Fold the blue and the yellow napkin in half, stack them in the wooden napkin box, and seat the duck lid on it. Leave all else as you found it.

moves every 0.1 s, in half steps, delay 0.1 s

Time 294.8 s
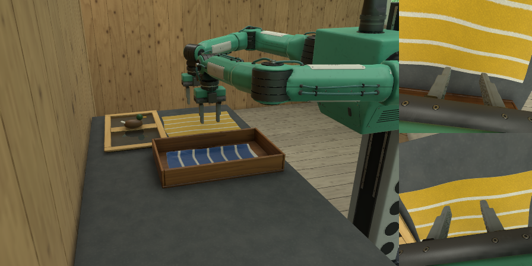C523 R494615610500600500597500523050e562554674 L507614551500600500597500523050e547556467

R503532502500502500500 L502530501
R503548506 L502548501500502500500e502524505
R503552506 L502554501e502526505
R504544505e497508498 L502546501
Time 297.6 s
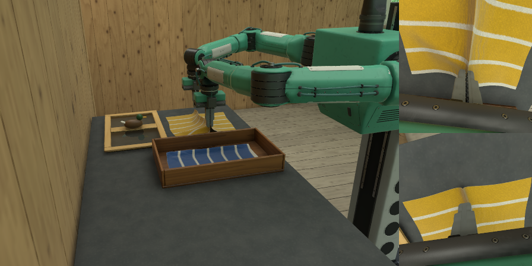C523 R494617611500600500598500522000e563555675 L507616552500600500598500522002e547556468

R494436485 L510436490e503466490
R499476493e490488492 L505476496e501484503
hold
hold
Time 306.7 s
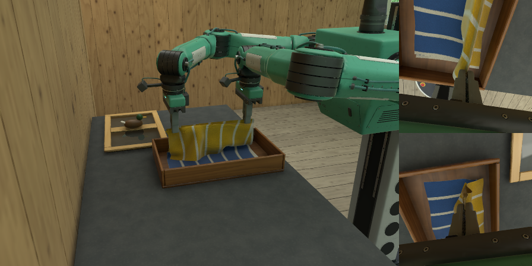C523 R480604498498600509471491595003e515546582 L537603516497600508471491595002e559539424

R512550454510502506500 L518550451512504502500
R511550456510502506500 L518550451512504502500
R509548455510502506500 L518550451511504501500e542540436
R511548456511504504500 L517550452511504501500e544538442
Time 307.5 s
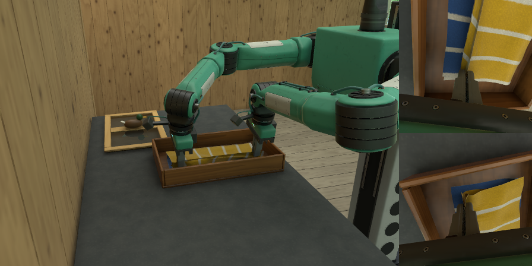C523 R485624480494597524475475594003e521555554 L543622495493597524475475594002e576555397

R501506489501502503513 L506508490501502498514
R500498491 L508498490
R505496487 L506494490
R505494491 L503494490
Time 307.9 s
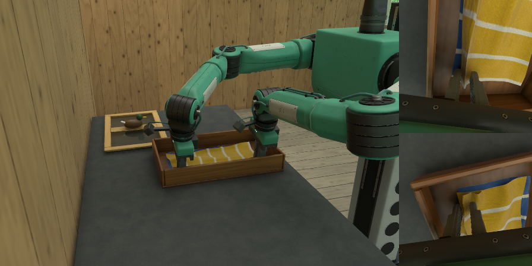C523 R485625476494597525476474593016e523558549 L544624492494597525475474593016e580557394

hold
hold
hold
hold
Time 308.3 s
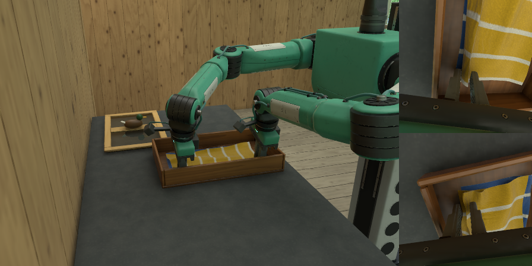C523 R485625475493597525476474593016e524557547 L544623491494597525475474593016e582557393

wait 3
R502498505 L502498505
hold
R500498504
hold
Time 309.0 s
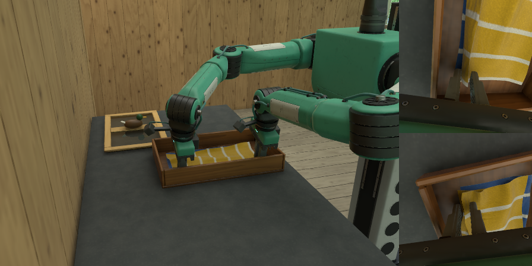C523 R485625476493597525476474593016e523557548 L544623491494597525475474593016e581557393

hold
R503500502500500500496 L502502501500500500496
R502504501500500500484 L503504499500500500484
R502504501 L503504499
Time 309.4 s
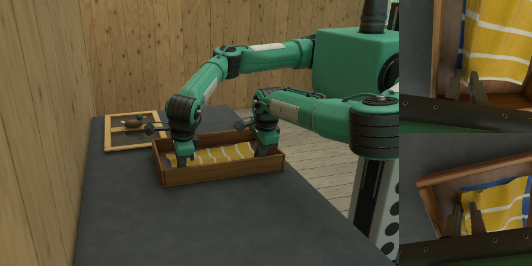C523 R485625476493597525476474593014e523558548 L544624491494597525475474593012e581557393

R502502501 L502502501
hold
hold
R503484504494500499500 L500484504496500500500
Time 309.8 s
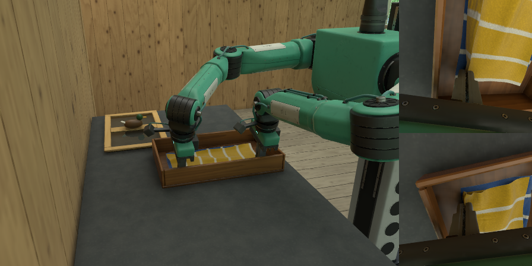C523 R485626476493596525476474593002e524558547 L545624491494597525475474593002e582558393

R502466505490500497500 L499464506491500500500
R499440511486500497500 L500440509486500497500
R501422510482500495500 L499422511481500496500e471440532
R501410510480500496500 L499412506480500496500e473430536
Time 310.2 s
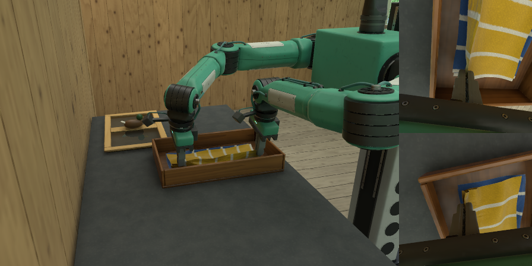C523 R485617476495598518475481595002e522555552 L544616492495598518475481595002e579553395

R502410505482500495500 L500412504481500496500e482434529
R504410497486500497500 L504412497484500496500e492440523
R506410490489500496500 L502410492489500496500e500444516
R506412490490500497500 L504412489490500497500e507450508
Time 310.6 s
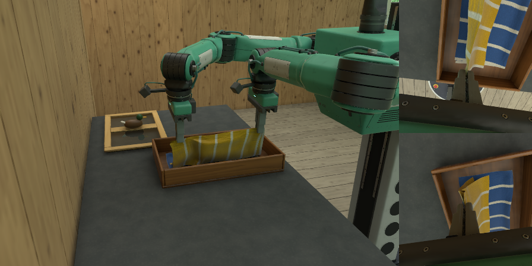C523 R485599476498600506475494597002e519546560 L544597492498600506474494596002e575539401

R506416490492500498500 L504418489492500498500e510454508
R505434491494500499500 L505436491492500498500
R504454493496500500500 L504454493
R502476497 L502476497
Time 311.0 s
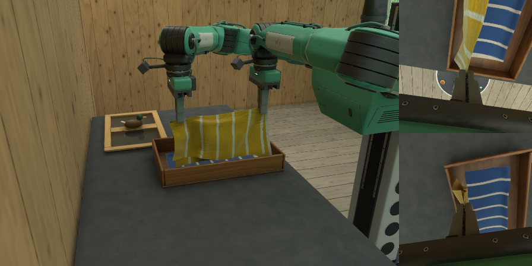C523 R486584474500600501475499597002e521539560 L545582490500600501474499597002e577529403

hold
hold
hold
R503498504
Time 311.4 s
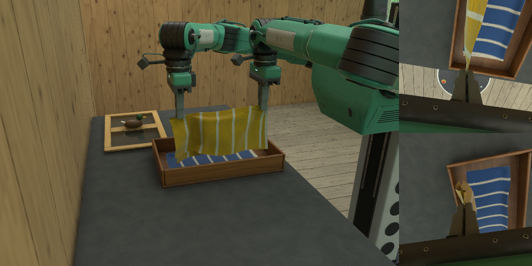C523 R486582473500600501475499597002e521538559 L545580489500600501474499597002e578527403

hold
hold
R503514499 L502516501
R502532497 L502532497
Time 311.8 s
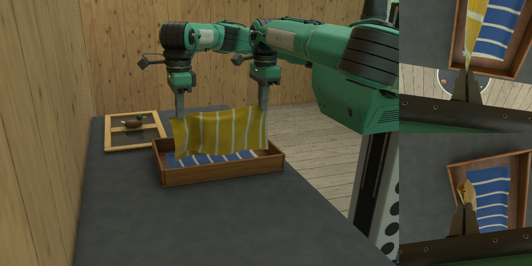C523 R486582474500600500475499597002e521538559 L545581489500600501474499597002e578527403

R505546487 L505544487
R505546482498500499500 L508546482498500499500
R505546496496500500500 L505548496496500500500
R498548520492500498500 L498546520494500499500
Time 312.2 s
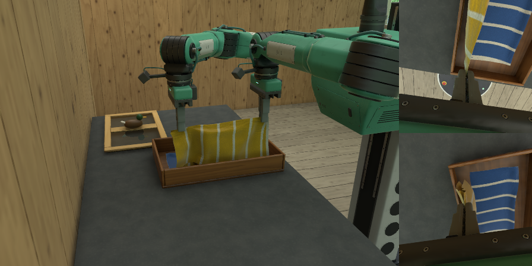C523 R486592471500600500475500597002e521542558 L546590486500600500474500597002e578532400

R492548544489500499500 L493548542490500497500
R486548554489500499500 L487548552488500498500
R488544555490500497500 L489548553488500498500e447510567
R489546553489500496500 L489546553489500499500e451510567
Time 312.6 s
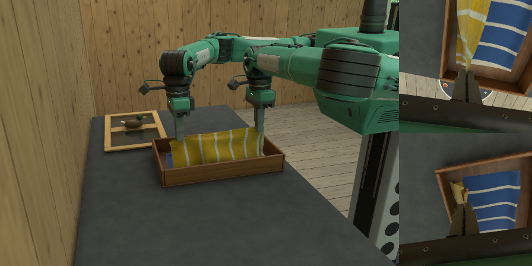C523 R484602479501600493475507597002e517549568 L543601494502600493474508596002e570535409

R490546551489500496500e491530566 L490546551489502499500
R489546553489500496500 L489546553489502499500
R489546553490500497500 L489546553489500499500
R489546553489500499500 L489546553489500499500
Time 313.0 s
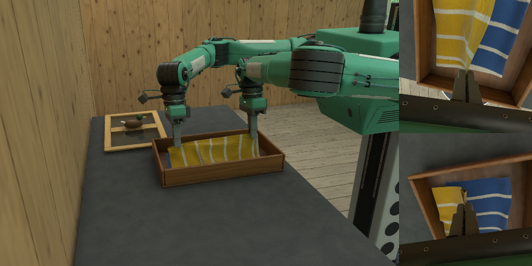C523 R481612490504599485475515596002e515555582 L541611505504599485475516596002e560538423

R489546553489500499500 L490546551490500497500
R490544551490500497500 L490544551490500497500
R491540545490500497500 L491540545491500500500
R491532536492500498500 L493532537493500501500
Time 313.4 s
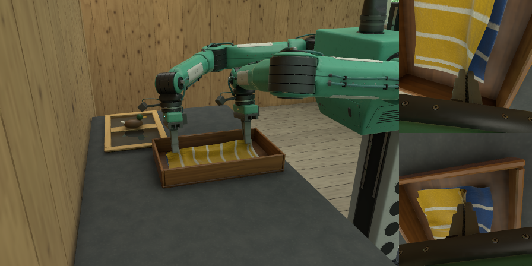C523 R479622500506597478475523594002e515562596 L538621516507597477475524594002e552544439

R494518527 L495516525
R497504517500500500514 L498504515500500500514e495504522
R499494513 L499496511e498496512
R500492512 L499492511
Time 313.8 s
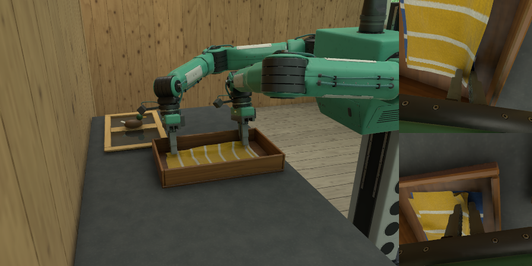C523 R477625506507597475475526593017e516565602 L536624521507597475475526593016e550546447

R501492507 L501492507
hold
hold
hold
